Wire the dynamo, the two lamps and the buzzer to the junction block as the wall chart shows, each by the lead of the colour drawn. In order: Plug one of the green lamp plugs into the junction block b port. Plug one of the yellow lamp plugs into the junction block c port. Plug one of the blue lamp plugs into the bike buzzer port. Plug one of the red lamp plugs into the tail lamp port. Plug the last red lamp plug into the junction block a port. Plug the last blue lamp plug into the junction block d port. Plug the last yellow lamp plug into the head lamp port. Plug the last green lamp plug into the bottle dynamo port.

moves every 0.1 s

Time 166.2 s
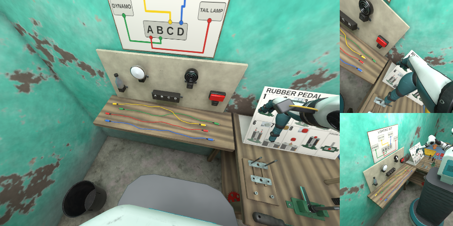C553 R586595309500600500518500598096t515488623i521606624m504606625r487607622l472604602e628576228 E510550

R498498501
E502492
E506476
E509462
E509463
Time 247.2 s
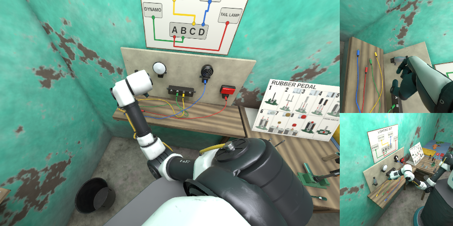C550 R473611376526588539433487573009t517530606i518564608m507543574r490540566l478539560e501624289 E459548

R500503500502503505500
R501509502505507511500
R502517504506511517500
R502522505506513522500
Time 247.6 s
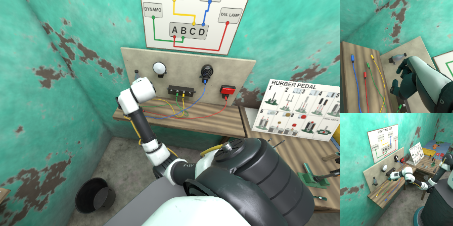C550 R473617378514590542446471579009t517530606i518564608m507543574r490540566l478539560e506628285 E459548

R503525506505514524500
R504527506503514526500
R504528506499514526500
R504530507495515526500
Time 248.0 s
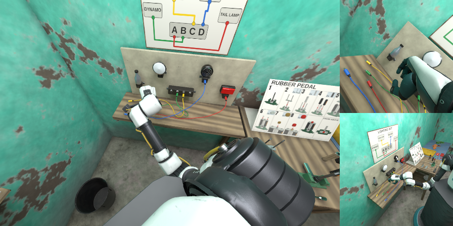C550 R474629381489590543477456587009t517530606i518564608m507543574r490540566l478539560e519634279 E459548

R504531507491515524500
R503531507488515522500
R500530507484516520500
R498529507482516517500
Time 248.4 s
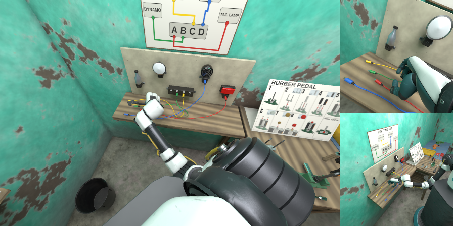C550 R474641383471590532507469595009t517530606i518564608m507543574r490540566l478539560e525635281 E459548

R496524506482515512500
R495520504484513509500
R494516502489509505500
R495513501494504502500
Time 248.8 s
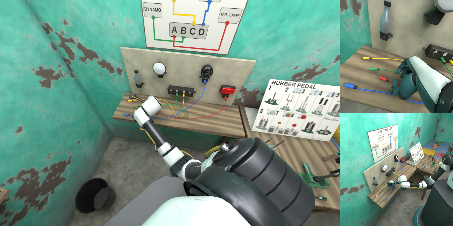C550 R472652385463591517528493596009t517530606i518564608m507543574r490540566l478539560e522633286 E459548

R497506500
R499501499
R500498499500500500500
hold
R498499499
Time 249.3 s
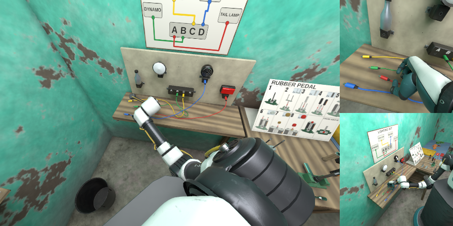C550 R471653385462591516528495596009t517530606i518564608m507543574r490540566l478539560e522632287 E459548

R492505501
R486511502
R484516503
R485519503
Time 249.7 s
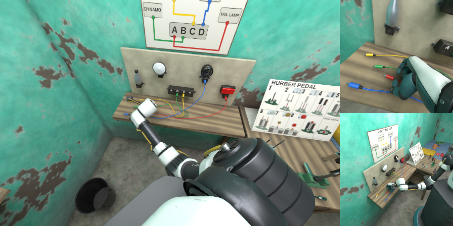C550 R467658387462591516528495596009t517530606i518564608m507543574r490540566l478539560e518631287 E459548

R490517501
R496513500
R499507499
hold
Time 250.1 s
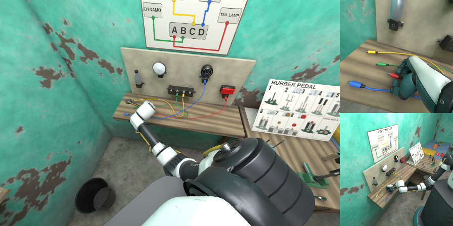C550 R464664388462591516528495596009t518530606i518564608m507543574r490540566l478539560e516631287 E459548

hold
Rt500505500i501495500
hold
Ri501495500
Ri500495500
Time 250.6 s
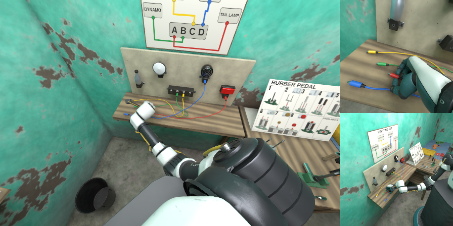C550 R464664388462591516528495596004t518532606i519560608m507543574r490540566l478539560e516631287 E459548

Ri500495500
Ri499500500
Rt499501500i500498499
Rt500504499i501495498m500500498r500500498l501500498
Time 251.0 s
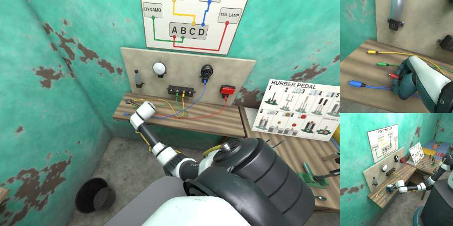C550 R464664388462591516528495596002t518534606i518557608m507543574r490540566l478539560e516631287 E459548

Rt500505498i501493497m500500497r500500497
Rt500506498m500500497r500500497l501500497
Ri501494497m500500497r500500497
Rm500500497r500500497l501500498
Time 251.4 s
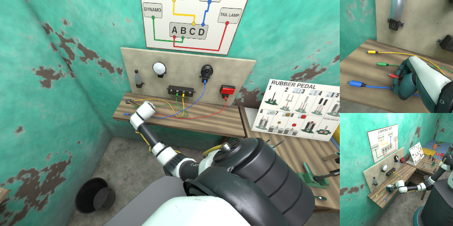C550 R464664388462591516528495596000t518534606i519555608m507543569r490540562l479539556e516631287 E459548

Rm500500497r500500497l500500498
R501500499t500507497i501493497m500500497r500500497l500500498
R502492499501503500500t500510496i502490495m500500497l500500498
R502483498502506501500t500510495m500500497r500501497l500501498
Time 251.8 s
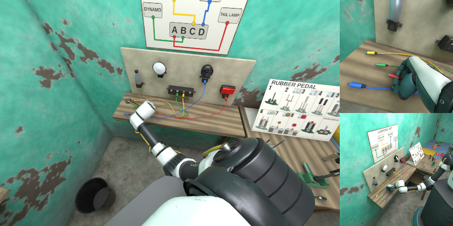C550 R464662388462591518531494595000t518534606i519555608m507543566r490540559l479540554e516631287 E459548

R503475497505513503500t501509496i502491495l500501498
R506473496507520504500t500506498i501494497m500501498l500501498
R509473495508524505500t500505498r500501499
R511473496509526506500t500507497m500501499l500501499
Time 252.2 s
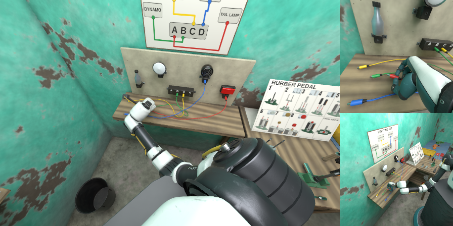C550 R467651387465586537558488581001t517534607i519555608m507544563r490541557l478541551e512631283 E459548

R513475497509526506500t501508496i501492496r499502499
R514475497509526506500t501509496i501491495
R515476496509526505500t501510495i502491494
R515477496509526505500t501511494i502490493
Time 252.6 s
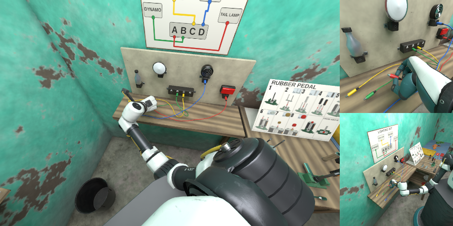C550 R474641387477577560584486552000t517534607i519555608m507545563r490543556l478542551e508630281 E459548

R516478497509526506500i502490494
R516478498509525506500
R514481498508523505500
R511484498506519504500
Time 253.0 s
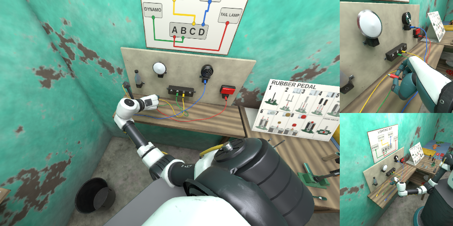C550 R481634387492568573597488521000t517534606i519555608m507545563r490543556l478542551e503627284 E459548

R509487498505514503500t501508497i502493496
R507490498504510502500t501505498i501495497
R503493498502506501500
hold
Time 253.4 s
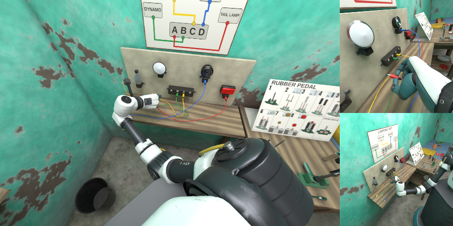C550 R484630387502564577599491505001t518534607i519555608m507545563r490543556l478542551e501625287 E459548

hold
R500499499
hold
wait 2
B503499495
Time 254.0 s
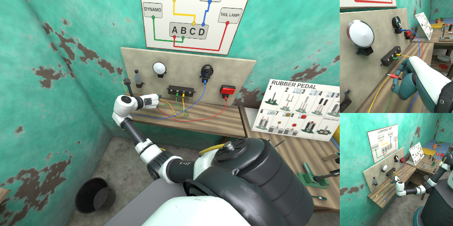C550 R484630387502564577599491505001t518534607i519555608m507545563r490543556l478542551e501625287 E459548

B511498481
B520496465
B525494457
B523494461
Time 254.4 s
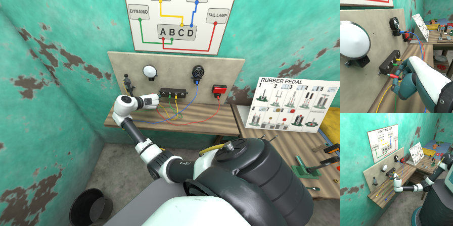C550 R484630387502564577599491505001t518534607i519555608m507545563r490543556l478542551e501625286 E459548

B514497476
hold
hold
hold
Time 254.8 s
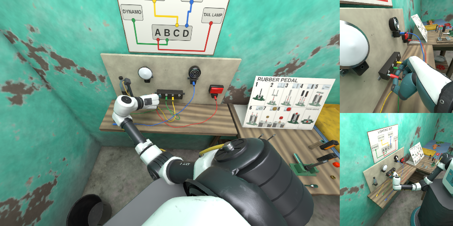C550 R484629386502564577599491505001t518534607i519555608m507545563r490543556l478542551e501626287 E459548

hold
hold
hold
hold
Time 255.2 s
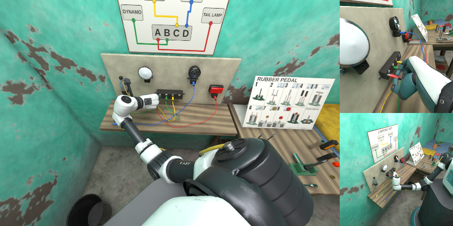C550 R484630387502564577599491505001t518534607i519555608m507545563r490543556l478542551e501625287 E459548

hold
hold
hold
hold
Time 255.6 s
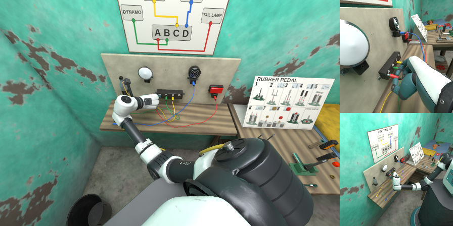C550 R484630387502564577599491505001t518534607i519555608m507545563r490543556l478542551e501625287 E459548

R503501499496502498500
R507504498491504497500
R510508496487506495500
R511512494483508494500
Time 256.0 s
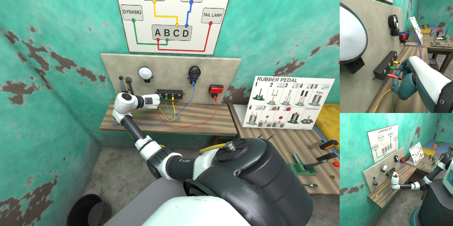C550 R487633386509572569599487501001t518534607i519555608m507545563r490543556l478542551e501624290 E459548

R511514493481509493500
R510514494481508493500t500506497i501494497
R509513498483507493500t500505497i501495497
R507510504486507494500
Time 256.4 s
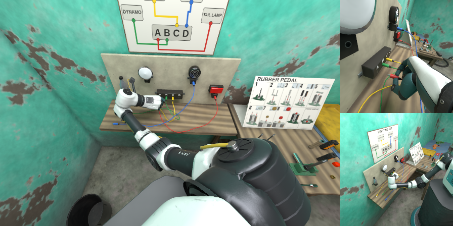C550 R492640383524586546597476494001t517534607i519555608m507545563r490543556l478542551e499619298 E459548

R504506509491504497500
R502502510496502499500
R501499506
hold
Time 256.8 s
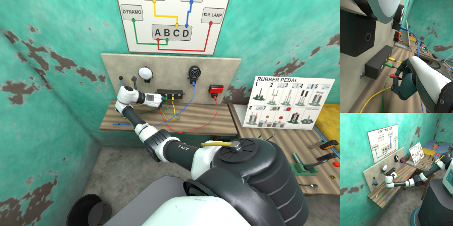C550 R493642387528588537596472492001t517534606i519555608m507545563r490543556l478542551e498614304 E459548

hold
hold
R500498502
R501498505
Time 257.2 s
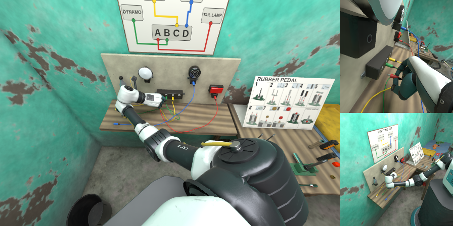C550 R493642387528588537596473492001t517534606i519555608m507545563r490543556l478542551e498614305 E459548

R501497507500500500500
R501497507
R500497506
R500498504
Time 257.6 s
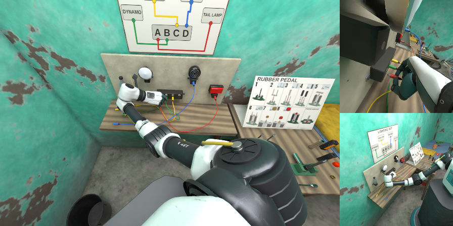C550 R493642391528588537596473492001t517534606i519555608m507545563r490543556l478542551e497612307 E459548

R500498503
R500498503
R500498502
R500498502
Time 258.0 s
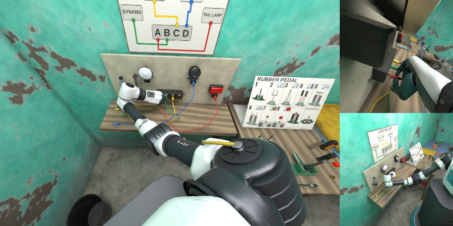C550 R493642392528588537596472492001t517534606i519555608m507545563r490543556l478542551e497610309 E459548

R500498502
R500498502i501494497
R500498502t500507497i501493496
Rt501508497i502492496
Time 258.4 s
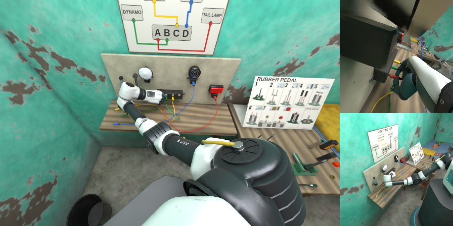C550 R493642394528588537596472492000t516535606i519556608m507545563r490543556l478542551e497609310 E459548

Rt501509496i502491495
Ri502490494
Rt502510495i501489494
hold
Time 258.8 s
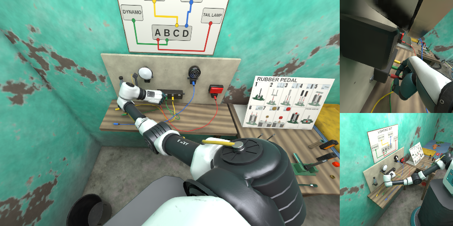C550 R493642394528588537596473492000t516535606i518556608m507545563r490543556l478542551e497609310 E459548

hold
Rt503513494i503487492
Rt504519489i504482487
R501498502t504521487i505480485
R501498503i505479485
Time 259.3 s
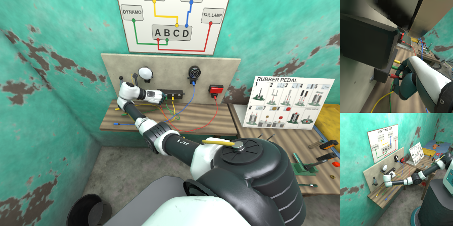C550 R493642394528588537596472493000t516535606i519556608m507545563r490543556l478542551e497609310 E459548

R500497505
R500497506
R500497507
R500498508
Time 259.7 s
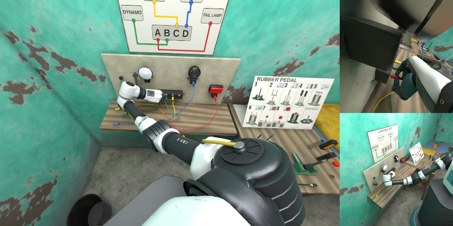C550 R493642395528588537596472492000t515535606i518556609m507545563r490543556l478542551e496608312 E459548

R500498510
R500497510
hold
hold
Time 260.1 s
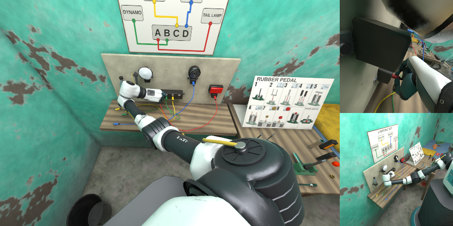C550 R493642397529589537596472492000t514536606i518556609m507545563r490543556l478542551e496606313 E459548

R500497504
R500497501
R500498498
R500498496
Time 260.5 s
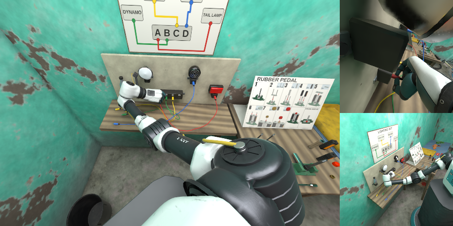C550 R493642396528588537596473492000t514536606i518556609m507545563r490543556l478542551e496607312 E459548

R500498496
hold
Rt504517489i504483487m500501499r500501499
Rt503513493i503487491m500501498l500501499
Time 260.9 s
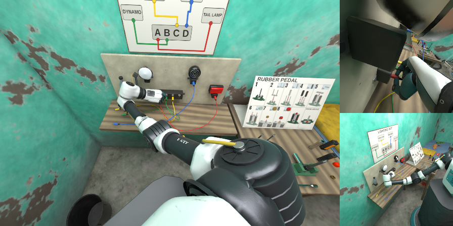C550 R493642395528588537596473492000t516535606i519555609m507545562r490543556l478542551e496608310 E459548

R500498498t502510495i502489493m500501499
R500498500
R500497502m500500501
R499496503t501513493i497487490
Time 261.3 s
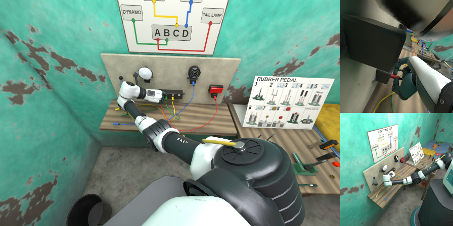C550 R493642395529588537596472492001t516535606i525556610m507546562r490543555l478543550e496608311 E459548

Rt503515492i497485489l501499501
Rt504517490i498483487r500500501
Rt506515491i502483488
Rt505513493i503486491
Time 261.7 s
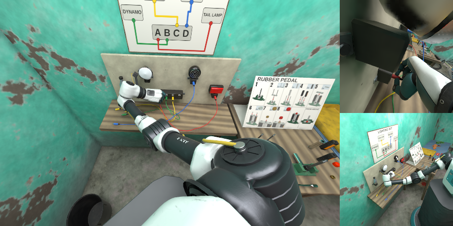C550 R493642396528588537596473492000t514535606i519556609m507546562r490543556l478542551e496607311 E459548

Rt505514492i503485490r500500499
R500497500t505511494i503488492l500500499
R500497502t504510495i502489493
R501497503t505512494i503487492
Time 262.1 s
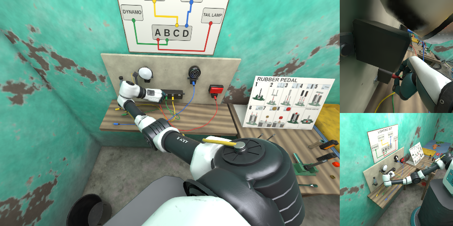C550 R493642396528589537596472493000t514535606i518556609m507546562r490543555l478542550e496607312 E459548

Rt505514492i504485490
Rt505517490i504483488l500500501
Rt505518489i504482487
Rt506520487i505480485
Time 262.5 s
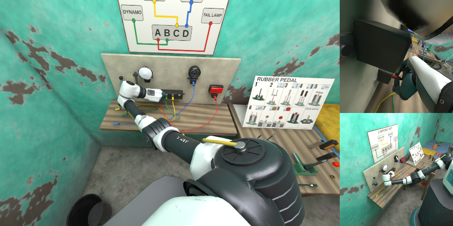C550 R493642397528589537596472493000t514536606i518556609m507546562r490543555l478542551e496606312 E459548

R500497500t506521486i505479484
R500497495l501500500
R500497490
R500498485
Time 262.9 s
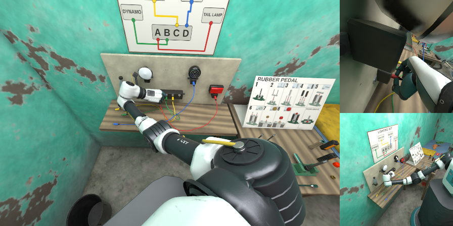C550 R493642395528588538596473493000t516535606i519555609m507546562r490543555l478542551e496608310 E459548

R500498481
R499498480
R499497486
R500499494t502518489i504483488
